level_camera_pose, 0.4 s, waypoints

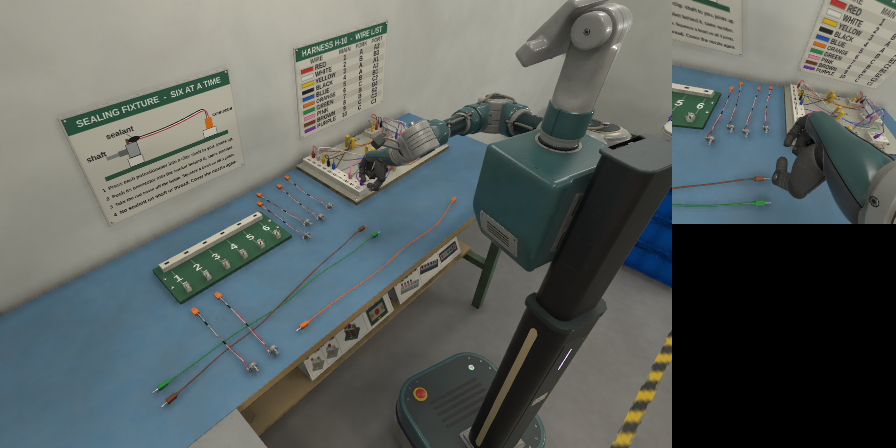R 78 665 939, -32 94 -13, -41 -1 91, 8, tips 17 30 106, 18 64 108, 6 44 74, -10 40 66, -22 39 59. Base. Camera 1608, -1 65 76, 100 1 0
R519666485468594487459499591008t500500500i500500500m500500500r500500500l500500500 B500500500

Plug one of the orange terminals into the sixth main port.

R514667475474595485454501589008l500500499
